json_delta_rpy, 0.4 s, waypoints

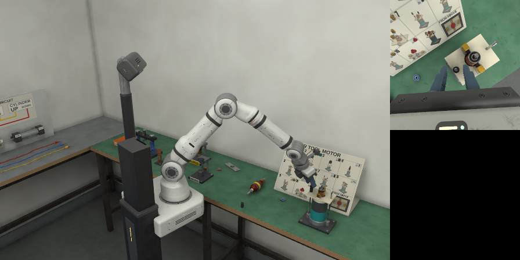R 539 -451 1013, 45 -16 -88, -33 -94 0, 33. Base. Camera -795 -1213 1899, 59 71 -38, 77 -64 -3

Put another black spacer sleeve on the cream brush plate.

{"arm": {"position": {"x": -41.0, "y": 57.1, "z": 7.0}, "rotation": {"roll": 1.3, "pitch": 1.1, "yaw": 9.6}}, "base": {"forward": -0.9, "left": 0.0, "turn_left": 0.0}}
